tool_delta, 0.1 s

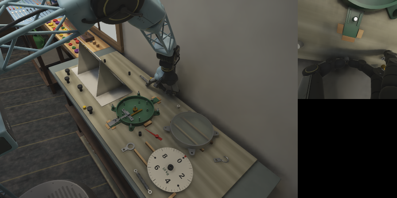R 104 696 797, 5 98 19, -76 -8 65, 7, tips 0 -18 158, 30 110 168, 0 12 160, -30 106 171. Camera 722, 1 69 72, 100 -1 0

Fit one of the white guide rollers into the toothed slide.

R501500497500500500493t500505497i500492505m500493496r500502498
